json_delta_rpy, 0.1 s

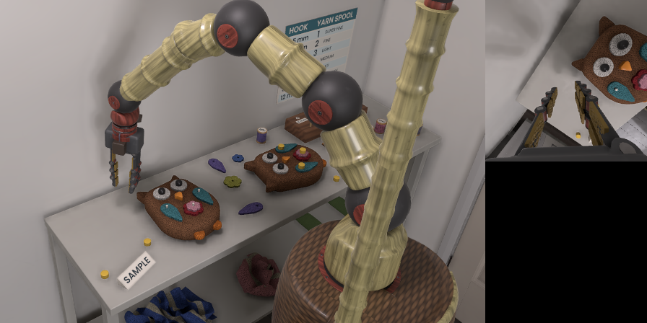R 715 60 123, 7 1 -100, -90 -43 -7, 39. Base. Camera -203 863 1085, 45 -67 -59, -80 -59 7

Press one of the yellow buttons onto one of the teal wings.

{"arm": {"position": {"x": 2.5, "y": 2.5, "z": -6.4}, "rotation": {"roll": -0.2, "pitch": 1.0, "yaw": 3.4}}}
